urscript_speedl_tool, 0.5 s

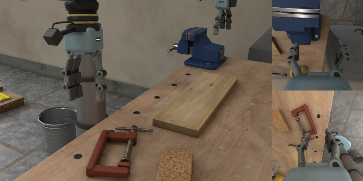R -105 274 608, 2 98 -18, -91 9 41, 50. L 343 276 1257, 0 100 0, 52 0 85, 104. Camera 393, 0 39 92, 100 0 0

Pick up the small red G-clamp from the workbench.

speedl(in_tool([0.007, -0.048, 0.051, -0.06, 0.07, -0.56]), a=5) # right
rq_move(133) # right
speedl(in_tool([0.000, 0.000, 0.000, 0.00, 0.00, 0.00]), a=5) # left
rq_move(0) # left
